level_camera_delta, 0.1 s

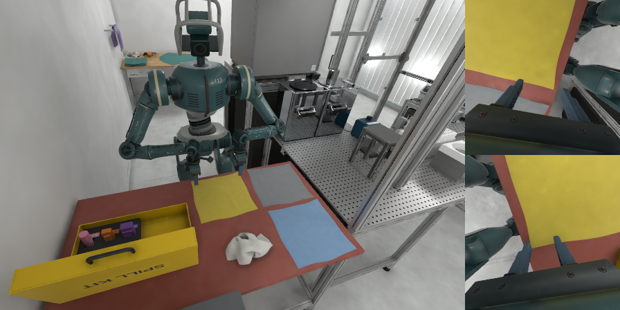R -169 805 842, 0 100 0, 30 0 -95, 45. L 57 784 916, 0 100 -1, -30 1 95, 75. Base. Camera 843, 2 60 80, 100 -4 0

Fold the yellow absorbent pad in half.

R499506499 L499510500500500500492 B500500500
